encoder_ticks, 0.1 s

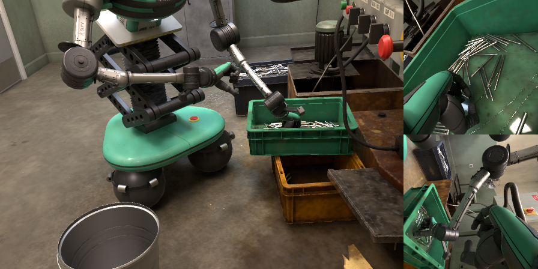R joints 62 35 -84 106 -67 19 51, 387 133 477, 40 68 -61, -64 69 34, 13, tips 18 27 106, 17 66 108, 6 43 74, -10 40 66, -21 39 59. L joints 27 12 -11 61 -25 -70 121, 421 372 193, 1 0 -100, 16 -99 1, 5, tips 18 -32 107, 18 -62 108, 6 -43 74, -10 -40 66, -21 -39 60. Torso joints 14. Camera 1310 -720 952, -72 52 -46, 62 77 -10
2755,2452,1088,3259,1287,2262,2625,13,18,27,106,17,66,108,6,43,74,-10,40,66,-21,39,59,2352,2188,1925,2741,1769,1251,3425,5,18,-32,107,18,-62,108,6,-43,74,-10,-40,66,-21,-39,60,14

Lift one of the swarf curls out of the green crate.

2756,2452,1087,3260,1286,2261,2627,13,18,27,106,17,66,108,6,43,75,-10,41,66,-21,40,59,2368,2180,1920,2707,1761,1265,3437,6,18,-32,107,19,-62,108,6,-43,74,-10,-40,66,-21,-39,60,14
